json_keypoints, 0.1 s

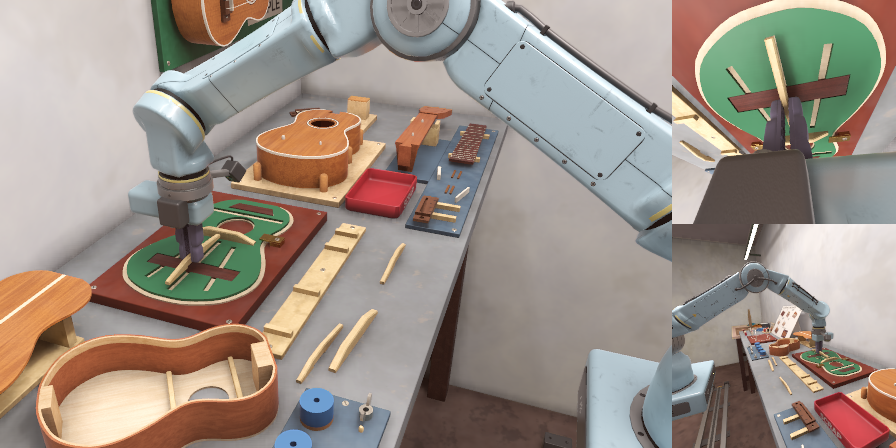R 698 -58 47, 0 0 -100, 100 0 0, 5. Base. Camera 282 548 488, 29 -82 -49, -94 -34 2
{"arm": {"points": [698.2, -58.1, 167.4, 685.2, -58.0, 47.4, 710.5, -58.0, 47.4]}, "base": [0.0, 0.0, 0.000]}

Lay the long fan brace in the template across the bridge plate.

{"arm": {"points": [697.6, -58.3, 164.4, 687.5, -58.0, 44.4, 707.5, -58.1, 44.4]}, "base": [0.0, 0.2, 0.000]}
